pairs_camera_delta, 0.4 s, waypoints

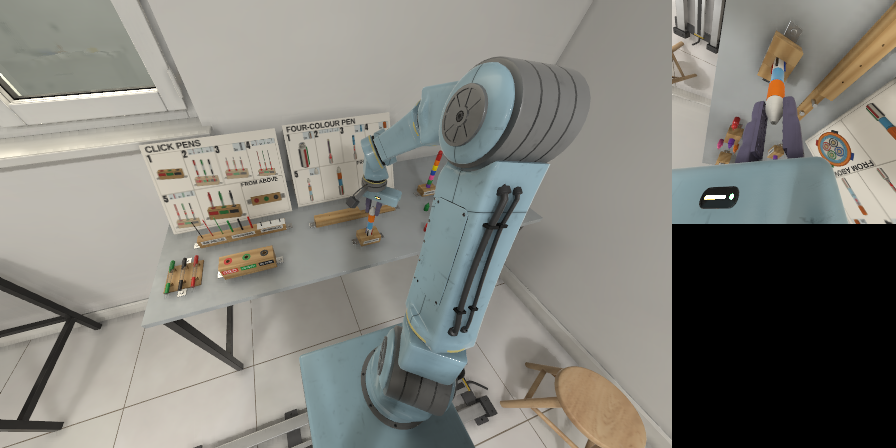R 104 -46 685, 0 68 73, -86 -37 34, 18. Camera 610, 0 -68 -73

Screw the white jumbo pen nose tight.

position x=+7 y=-2 z=+5 rotation rx=-0.4 ry=+35.1 rz=+36.9 grip=-18
